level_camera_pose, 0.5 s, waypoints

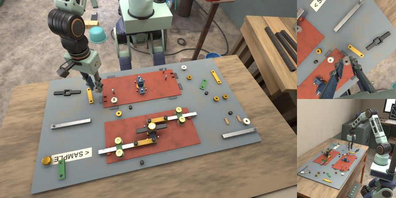R -215 517 374, -1 100 0, -95 -1 30, 26. Base. Camera 615, 2 85 52, 100 -2 0
R446629343499600500405499530026 B500500500

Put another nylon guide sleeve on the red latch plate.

R461633348500600500405499530015
